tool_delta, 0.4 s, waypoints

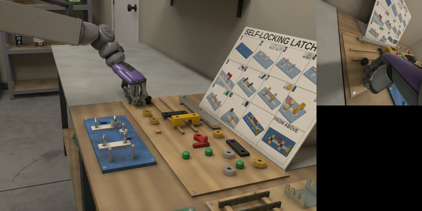R -68 361 1001, 0 100 0, 91 0 -42, 18, tips 15 32 122, 23 65 123, 6 65 123, -8 30 74, -17 31 65. Base. Camera 376, 1 35 94, 100 -3 0

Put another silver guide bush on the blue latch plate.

R500500494500500500485t501509497i499495499m500493498r500499495l501499495 B500500500
